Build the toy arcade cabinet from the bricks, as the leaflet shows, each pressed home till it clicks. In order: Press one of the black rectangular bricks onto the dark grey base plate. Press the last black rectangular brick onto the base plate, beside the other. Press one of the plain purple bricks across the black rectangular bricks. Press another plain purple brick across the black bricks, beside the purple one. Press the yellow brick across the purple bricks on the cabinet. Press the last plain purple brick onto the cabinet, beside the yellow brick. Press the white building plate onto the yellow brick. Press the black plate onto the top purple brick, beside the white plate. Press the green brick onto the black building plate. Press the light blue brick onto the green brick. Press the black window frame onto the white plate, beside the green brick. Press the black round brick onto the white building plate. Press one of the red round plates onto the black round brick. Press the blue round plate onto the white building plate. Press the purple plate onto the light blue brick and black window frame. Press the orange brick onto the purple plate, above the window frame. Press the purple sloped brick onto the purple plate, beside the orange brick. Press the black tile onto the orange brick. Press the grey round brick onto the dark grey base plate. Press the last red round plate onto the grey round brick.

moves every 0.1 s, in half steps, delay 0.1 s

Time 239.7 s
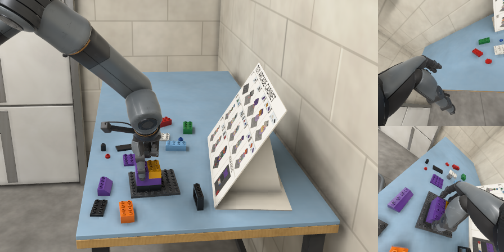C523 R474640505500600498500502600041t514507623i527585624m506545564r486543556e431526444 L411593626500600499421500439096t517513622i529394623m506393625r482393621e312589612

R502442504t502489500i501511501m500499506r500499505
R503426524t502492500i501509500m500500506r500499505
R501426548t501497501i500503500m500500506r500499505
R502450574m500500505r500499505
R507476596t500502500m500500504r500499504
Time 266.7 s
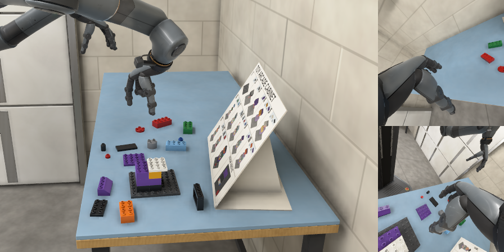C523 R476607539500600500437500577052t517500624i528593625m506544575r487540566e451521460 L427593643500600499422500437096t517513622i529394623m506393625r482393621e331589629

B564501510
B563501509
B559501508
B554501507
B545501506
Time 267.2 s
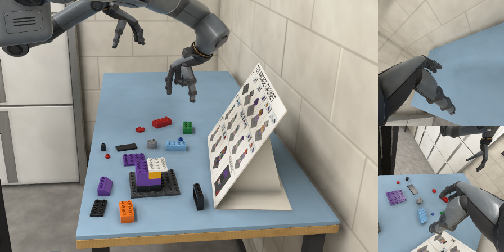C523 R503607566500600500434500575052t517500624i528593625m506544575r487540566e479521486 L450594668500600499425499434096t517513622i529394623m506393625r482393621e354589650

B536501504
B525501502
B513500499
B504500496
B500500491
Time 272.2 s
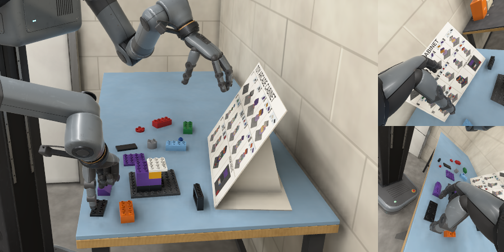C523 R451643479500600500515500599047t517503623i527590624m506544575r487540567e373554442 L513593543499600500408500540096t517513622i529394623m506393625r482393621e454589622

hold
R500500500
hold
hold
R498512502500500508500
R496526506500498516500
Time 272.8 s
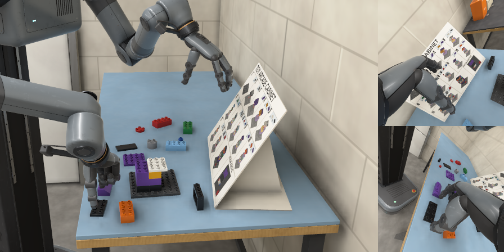C523 R450644479498600500515501599047t517503623i527590624m506544575r487540567e374554443 L513593543499600499408500540096t517513622i529394623m506393625r482393621e454589622

R498532506501498518500
R502532502501500518500
R502528502499500518500
R502522502498500516500
R500514500500500510500
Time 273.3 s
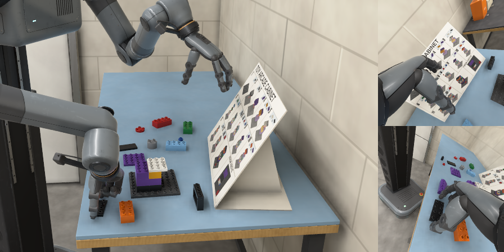C523 R450652480481598500514503599047t517503623i527590624m506544575r487540567e383561446 L514593543499600500408500540096t517513622i529394623m506393625r482393621e454589622

R500508500
hold
R498508500
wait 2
R498512500t500504496i500495494
R498514498t500505493i500495493
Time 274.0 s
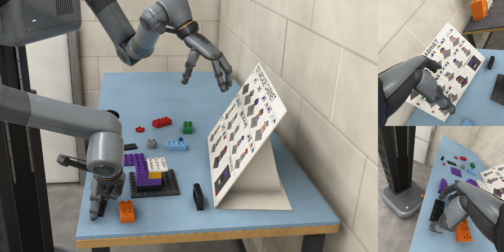C523 R450652480479598501514502599048t517503623i527589624m506544575r487540567e384561447 L513593543499600499408500540096t517513622i529394623m506393625r482393621e454589622

R498514498i500495493
Rt500506493i500496493
Rt500506493i500496493
Rt500504496i500496495
Rt500504502i500496502m500500499r500500499
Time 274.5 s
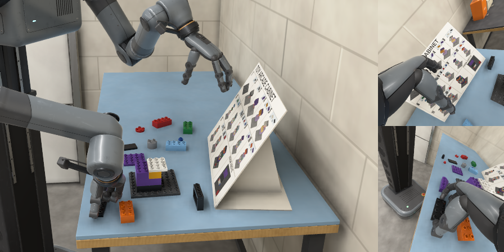C523 R450654479479598500514503599035t518510612i527581612m506544575r487540567e385562447 L514593543499600500408500540096t517513622i529394623m506393625r482393621e454589622

Rm500500498r500500498
Rt500506498i500495498m500500498r500500498
Rt500506497i500495496m500500498r500500498
Rt500507497i500494496
Rm500500498r500500499
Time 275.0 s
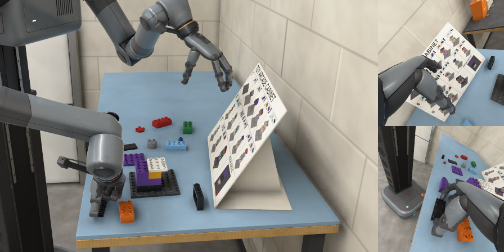C523 R450654480479598500514503599034t518511612i527581612m506544572r487540564e385562447 L513593543499600499408500540096t517513622i529394623m506393625r482393621e454589622

Rt500508499i499491498r500500499
Rt500509499
hold
Rt500511498i499490497m500500499r500501499
hold
Rt501512498i499488497m500500499r500500499
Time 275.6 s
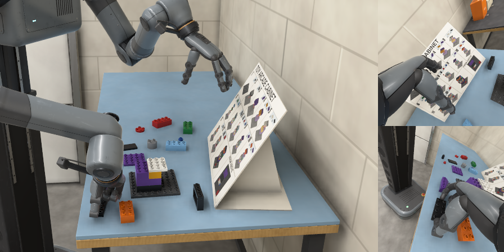C523 R450654480479598500514503599034t517511612i527581612m506544570r487541563e384562447 L513593543499600499408500540096t517513622i529394623m506393625r482393621e454589622

hold
Rt502513498i499487496m500500499r500500499
hold
Rt502515498i499485496m500500499r500500499
R500498502
R504476506500498500500t502517497i499484495m500500499r500500499
R512450514500496500500
R531436531502492500500t502518497i499483495m500500499
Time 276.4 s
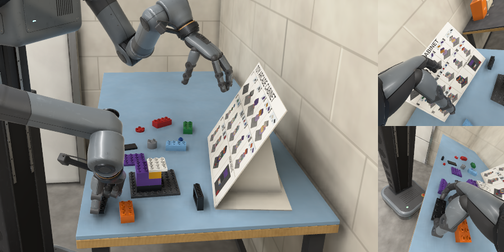C523 R451648481480598500513503599034t517511612i527580612m506544568r487541561e384560446 L514593543499600500408500540096t517513622i529394623m506393625r482393621e454589622

R545434551502490502500
R556440562502490502500t502520496i498482494m500500499r500501499
R558450564502488500500e560500514
R554462561502488500500t502521495i498480493e561500518
R547474553502490500500
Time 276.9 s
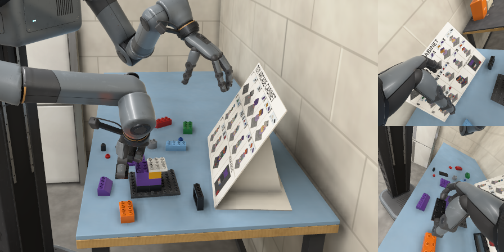C523 R465633497479598499502501600034t516511612i527580612m506544567r487542560e398559449 L514593543499600500408500540096t517513622i529394623m506393625r482393621e454589622

R539486545502492500500t503523495i498479493m500500499r500500499
R531494535502494500500
R521502523500496500500t503524494i498478492
R512508514500496500500
Rt504525494i498476492m500501499r500500499
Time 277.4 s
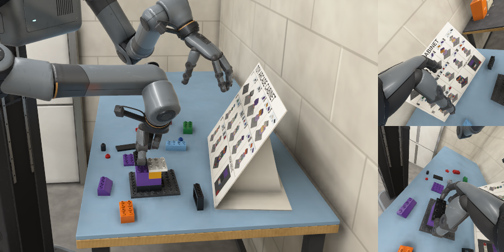C523 R473632505479598499496500600034t516511612i527580612m506544566r487542559e408561454 L514593543499600500408500540096t517513622i529394623m506393625r482393621e454589622

R500502502
Rt504527493i498475490
hold
Rt504528492i498474489m500500499r500501499
hold
Rt504530492i498473489m500500499
hold
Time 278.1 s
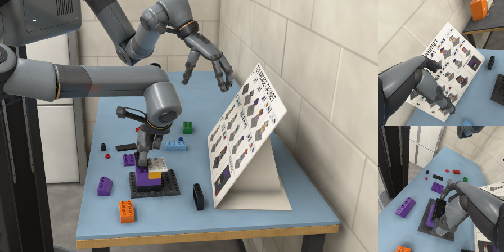C523 R473633505479598499496500600035t517511612i527580612m506545564r486543557e408562454 L514593543499600499408500540096t517513622i529394623m506393625r482393621e454589622

hold
R498508500500502500500
R498516502
R498516504500502502500
R500512502
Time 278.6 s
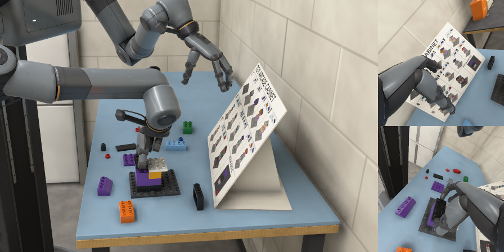C523 R473635506478598499497500600035t517511612i527580612m506545564r486543557e408563455 L513593543499600499408500540096t517513622i529394623m506393625r482393621e454589622

R502508500
R504506500
R504506502
R502510502t505530491m500500499r500500499
R500508500
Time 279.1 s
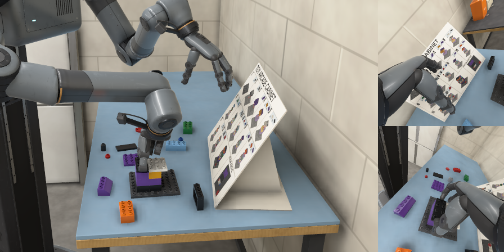C523 R473637506478598499497500600035t517511612i527580612m506545564r486543557e409563456 L513593543499600499408500540096t517513622i529394623m506393625r482393621e454589622

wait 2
R500506502
R500504504
R498504502
R496504500
R496504498
